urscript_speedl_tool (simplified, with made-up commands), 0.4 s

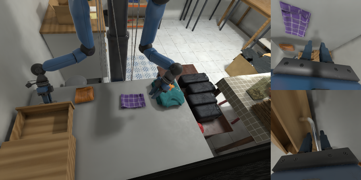R -487 817 444, 13 82 -56, -17 57 80, 28. L 186 720 488, -48 82 -31, 35 -15 -92, 27. Base. Camera 900, 8 81 59, 99 -10 0

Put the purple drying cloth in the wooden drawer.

right: speedl(in_tool([-0.001, -0.002, -0.035, -0.12, 0.01, 0.06]), a=5)
right: rq_move(180)
left: speedl(in_tool([0.000, 0.000, 0.000, 0.00, 0.00, 0.00]), a=5)
left: rq_move(183)
set_base([0.000, 0.000, 0.000])
